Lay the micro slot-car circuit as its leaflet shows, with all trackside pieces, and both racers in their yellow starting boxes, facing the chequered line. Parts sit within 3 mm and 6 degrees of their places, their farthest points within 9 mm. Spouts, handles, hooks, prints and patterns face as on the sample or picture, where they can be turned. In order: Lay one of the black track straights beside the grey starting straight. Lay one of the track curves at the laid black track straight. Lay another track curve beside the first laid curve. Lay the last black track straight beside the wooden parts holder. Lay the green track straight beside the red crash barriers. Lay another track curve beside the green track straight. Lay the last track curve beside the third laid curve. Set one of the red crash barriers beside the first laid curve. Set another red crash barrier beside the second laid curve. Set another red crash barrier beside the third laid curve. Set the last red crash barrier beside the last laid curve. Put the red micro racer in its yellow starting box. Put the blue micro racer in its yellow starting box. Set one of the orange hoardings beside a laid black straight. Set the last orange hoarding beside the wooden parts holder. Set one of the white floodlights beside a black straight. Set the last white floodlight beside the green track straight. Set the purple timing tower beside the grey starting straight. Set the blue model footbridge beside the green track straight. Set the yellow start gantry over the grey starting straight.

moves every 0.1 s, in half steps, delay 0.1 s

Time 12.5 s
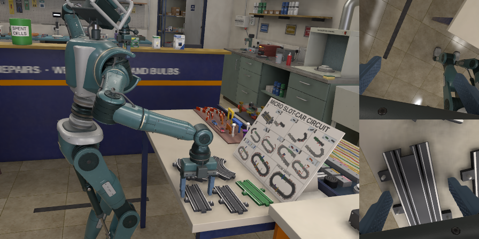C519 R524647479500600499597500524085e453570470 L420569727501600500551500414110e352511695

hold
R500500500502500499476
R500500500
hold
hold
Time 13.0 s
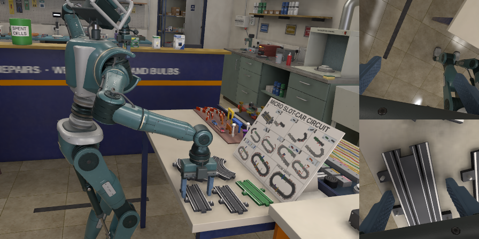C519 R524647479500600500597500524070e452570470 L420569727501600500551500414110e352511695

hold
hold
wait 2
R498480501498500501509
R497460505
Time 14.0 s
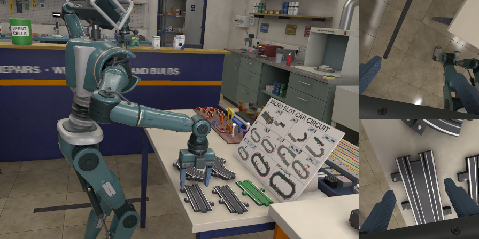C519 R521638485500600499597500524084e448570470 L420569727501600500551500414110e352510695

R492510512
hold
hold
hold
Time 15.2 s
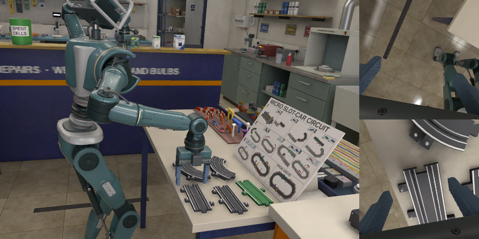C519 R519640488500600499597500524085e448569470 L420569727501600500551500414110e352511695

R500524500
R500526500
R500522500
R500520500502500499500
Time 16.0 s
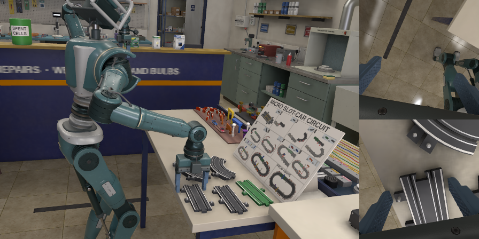C519 R520647488500600500597500524085e450569470 L420569727501600500551500414110e352511695

R502500499500500500476
hold
hold
hold
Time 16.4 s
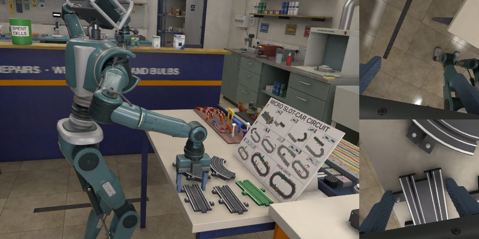C519 R520647488500600500597500524073e450569470 L420569727501600500551500414110e352511695

hold
hold
E492503
E468511
E435523
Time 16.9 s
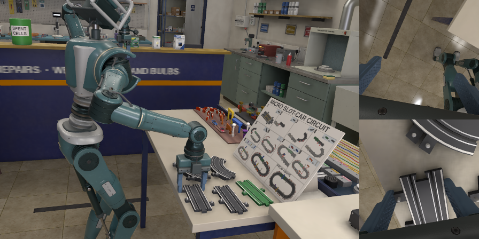C519 R520647488500600500597500524073e450569470 L420569727501600500551500414110e352511695

E404534
E387540
E390539
E413531
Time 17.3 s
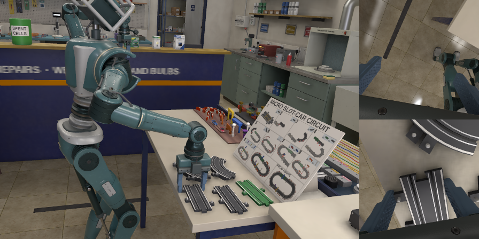C519 R520647488500600500597500524073e450569470 L420569727501600500551500414110e352511695

E447519
hold
R498500500
hold
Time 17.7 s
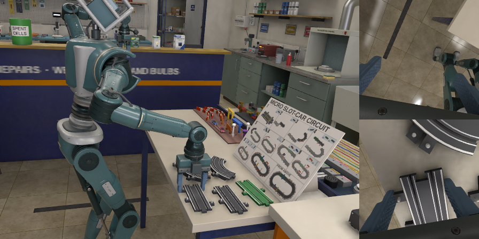C519 R520647488500600500597500524073e450569470 L420569727501600500551500414110e352511695

hold
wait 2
R500478500e494504501
R499456506e490500500
R494448538e492500500
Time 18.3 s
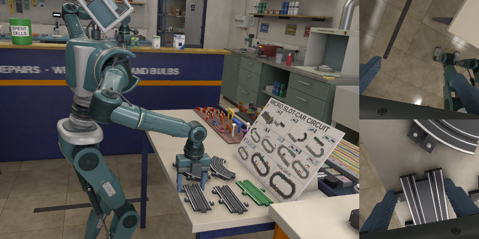C519 R520644488500600500597500524073e449569470 L420569727501600500551500414110e352510695

R486456573e506500501
R482474599e516496500
R478492610e533494501
R477500614e546496504
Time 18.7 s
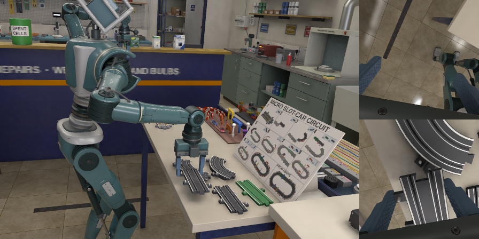C519 R517637503500600500597500524073e452569470 L420569727501600500551500414110e352511695

R479500614502500500500e558494507
R479500614e573490512
R479500614
R479500614
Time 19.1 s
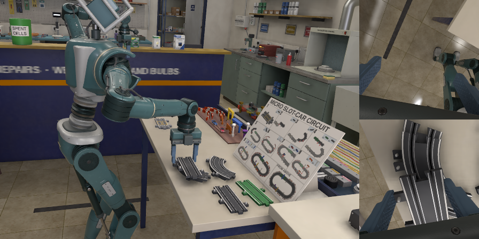C519 R512637528500600500597500524073e467566472 L420569727501600500551500414110e352510695

R479500614
R479500614502500500500
R477500614
R477500614e619478592 Le502500500
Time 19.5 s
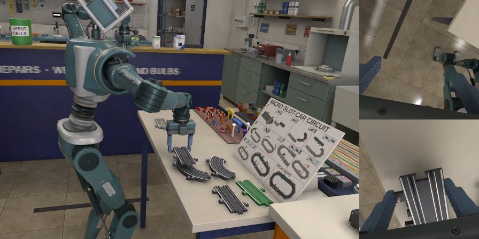C519 R508637552500600500597500524073e493559485 L420569727501600500551500414110e352510695

R479500614502500500500
R476500616
R479498614
R477500614
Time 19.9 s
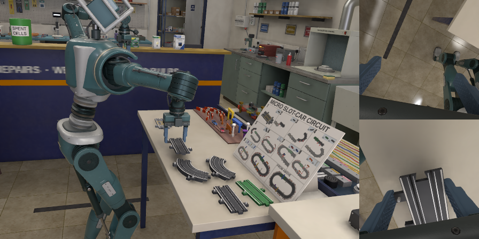C519 R503637576500600500597500524073e514557509 L420569727500600500551500414110e352510695

R475500613e555496631
R473500613e541500628
R475498613e527504629
R473500613502498502500e516508624
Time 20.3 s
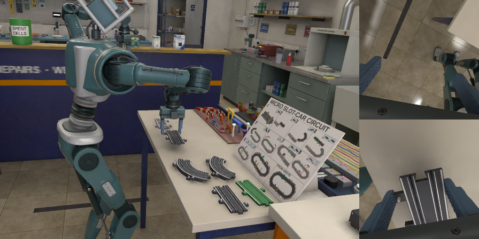C519 R498637600500600500597500524073e523558537 L420569727501600500551500414110e352511695

R471502610e504504620
R474512599e496514603
R478522583
R486530552
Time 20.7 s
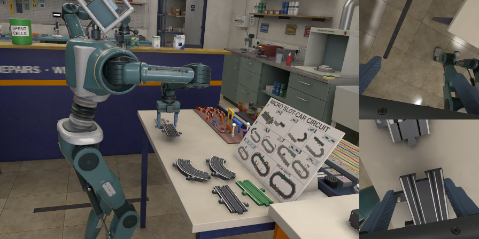C519 R492638622499600500597501525073e522560559 L420569727501600500551500414110e352510695

R494532525
R498520508
hold
hold
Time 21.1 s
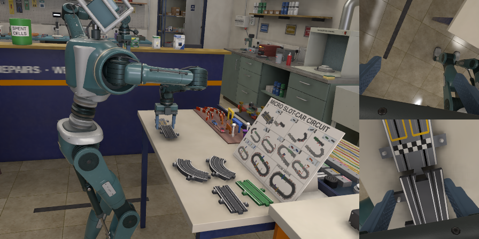C519 R491643627499600501597500525073e522563563 L420569727501600500551500414110e352510695

R498502500
R498504502500502500500
R495504503
R495504503
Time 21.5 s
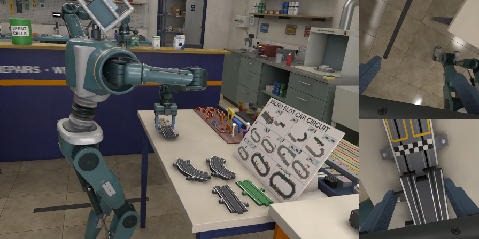C519 R490644627499600501597500524073e521564564 L420569727501600500551500414110e352510695

R498506502
R500510500
R500512500
R500514500
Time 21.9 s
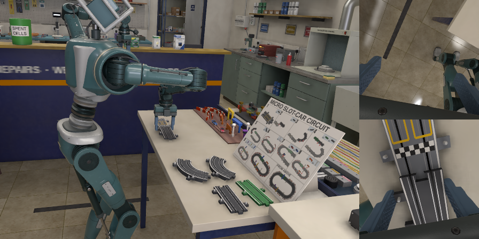C519 R490646628499600501597500524073e521565564 L420569727501600500551500414110e352510695

R500516500
R498518498
R498522498
R500524498
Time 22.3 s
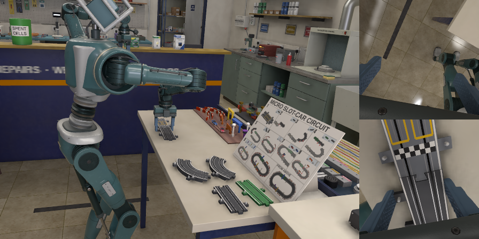C519 R490647628500600501597500524073e521566565 L420569727501600500551500414110e352510695

R500524498
R500522498
R500516498
R500510498
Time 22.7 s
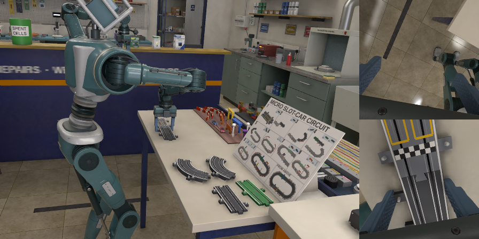C519 R490647628500600500597500524073e521566565 L420569727501600500551500414110e352510695

R500506498
R500504498
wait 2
R497502497
R491502496
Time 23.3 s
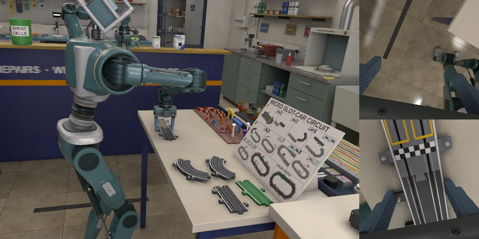C519 R490647628500600501597500524073e521566565 L420569727501600500551500414110e352510695

R487502495500498502500
R486502497500496502500
R486502497
R486502497500496502500
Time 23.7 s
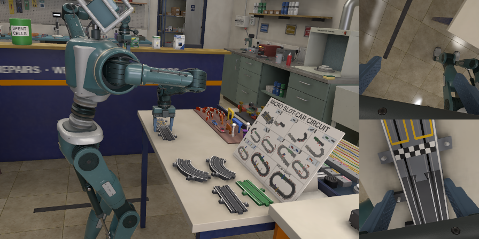C519 R488647627500600501597500526073e521566565 L420569727501600500551500414110e352510695

R489502495
R491502496
R492502498
R494502499
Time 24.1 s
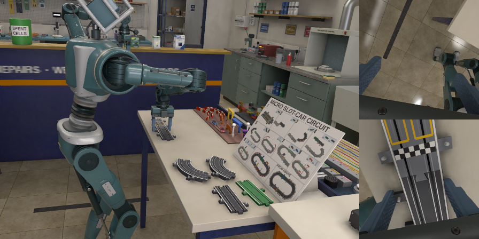C519 R486647627500600500596500527073e521566565 L420569727501600500551500414110e352510695

hold
hold
R496502499500498502510
hold
hold
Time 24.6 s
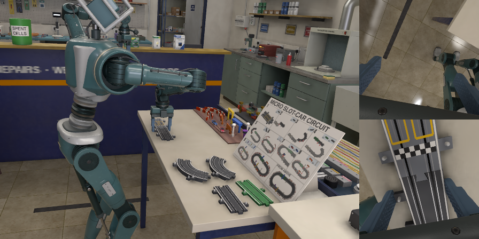C519 R485647626500600500596500528082e521566565 L420569727501600500551500414110e352510695

hold
R504498501
R504478501
R507452495500502500500
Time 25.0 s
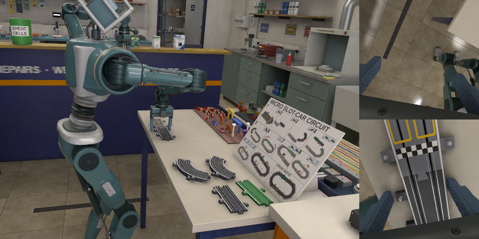C519 R486645626499600500596501528083e521565565 L420569727501600500551500414110e352510695

R520434474500506500500
R538432449500512500500e514450429 Le500500500
R553452426500514500500
R562478413500514500500
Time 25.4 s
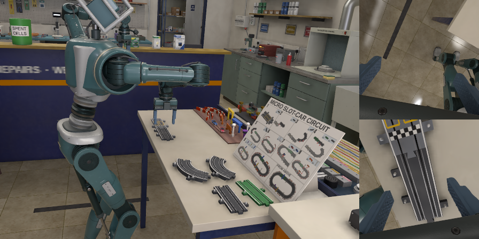C519 R493632617500600501598500521083e523556551 L420569727501600500551500414110e352510695

R566496406500516500500
R568500406498516500500
R566502406498514500500
R565502408498514500500e470496395
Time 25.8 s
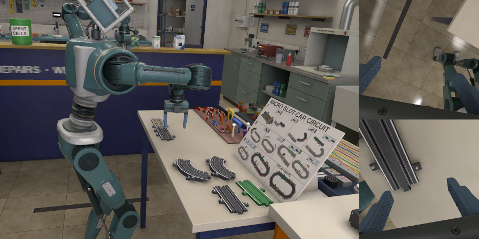C519 R507632597500600501600500510083e521556526 L420569727501600500551500414110e352511695

R567500408498516500500e463496398
R567500408498516500500e458500405
R566500406498514500500e454502414
R568500406500514500500e451502424
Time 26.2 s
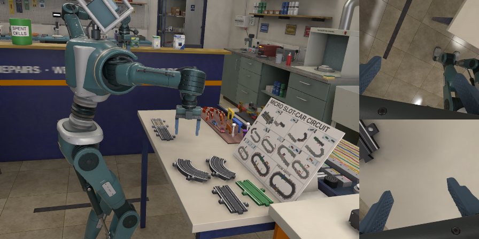C519 R520632577500600500600500499083e512556506 L420569727501600500551500414110e352511695

R568500406500514500500
R568502406498514500500
R567500408498516498500
R565502410498516498500
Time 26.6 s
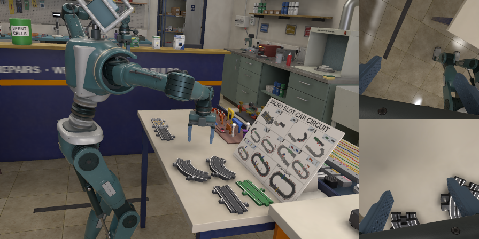C519 R535632558500600501599500488083e502557493 L420569727501600500551500414110e352510695

R560510415498514500500
R553520426498510500500
R536528451500506500500
R518530473500504500500
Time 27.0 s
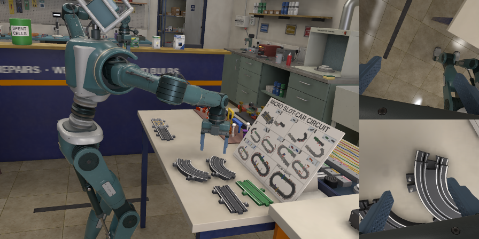C519 R545636542500600500598501480083e498558489 L420569727501600500551500414110e352510695

R506520491
hold
hold
hold
R500500500
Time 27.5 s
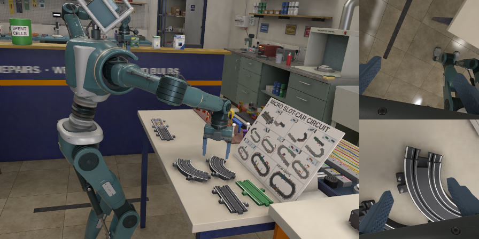C519 R546638541500600500598500479083e498559489 L420569727501600500551500414110e352510695

R500502500
R498510498
R499520496
R499524496
R500520498
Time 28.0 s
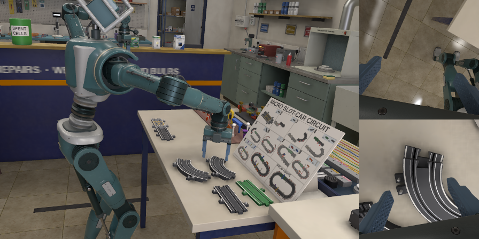C519 R546641540500600500598500479083e498559489 L420569727501600500551500414110e352510695

R500516500
R500514500
R500510500
hold
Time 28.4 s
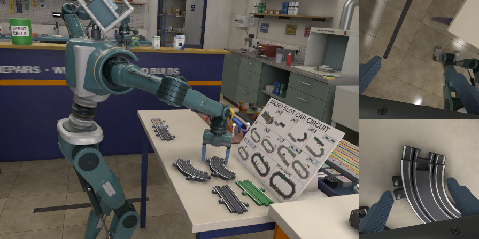C519 R546644540499600500598500479083e499560490 L420569727501600500551500414110e352510695

hold
R500500500500500498479
hold
R500500500500500500500
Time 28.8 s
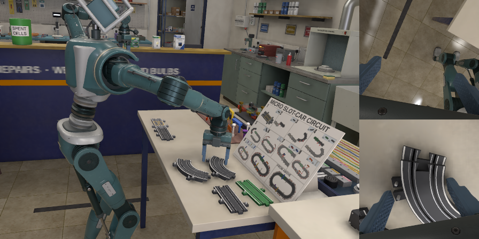C519 R546645540500600500598500479074e499560490 L420569727501600500551500414110e352510695

hold
hold
hold
R498478502
R492458507500496500500
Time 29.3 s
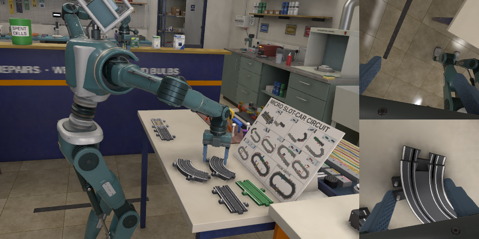C519 R546644540500600500598500479073e499560490 L420569727501600500551500414110e352510695

R472452526500486500500
R446462550500474500500
R432476567500464500500
R424492575500462500500e518490518 Le502500500
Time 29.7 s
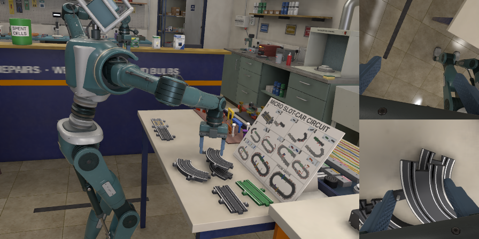C519 R538635548501600500600499492073e498559489 L420569727501600500551500414110e352510695

R420500574500462502500
R422498575502462502500
R422500575502462500500
R422500575502462500500
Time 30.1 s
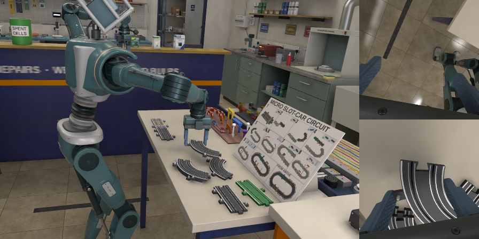C519 R522635564500600500598500521073e504557495 L420569727500600500551500414110e352510695

R420502574500462500500
R422506573500462500500e551496577
R430518564502464500500e546500578
R443528555502468502500
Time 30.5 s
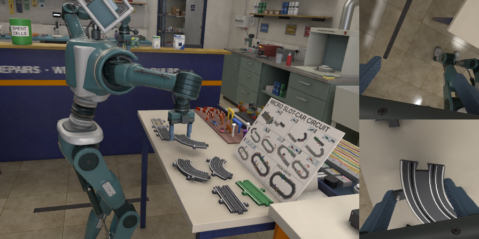C519 R506636579501600500588499547073e515557510 L420569727501600500551500414110e352510695

R464534535500480502500
R484534517500490500500
R495520503
R498506500
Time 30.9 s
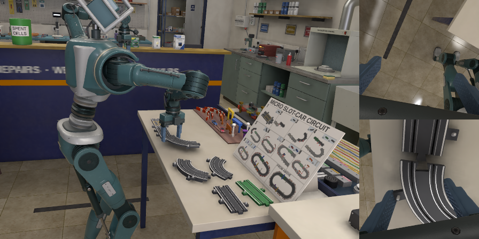C519 R499643586500600500581500558073e518560518 L420569727501600500551500414110e352510695

hold
hold
R499502504
R498504508
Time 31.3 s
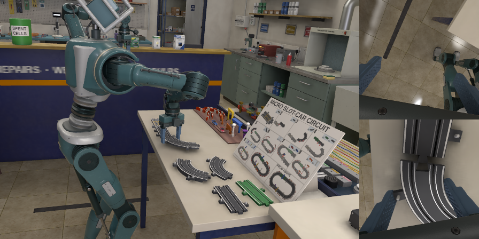C519 R499643586500600500581500558073e518560519 L420569727501600500551500414110e352510695

R498504508
R499504506
R499508504
R500512502
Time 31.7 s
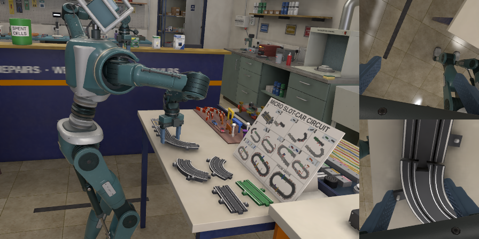C519 R499644587500600500581500558073e519561520 L420569727501600500551500414110e352510695

R500512500
R500512498
R500516498
R500518498
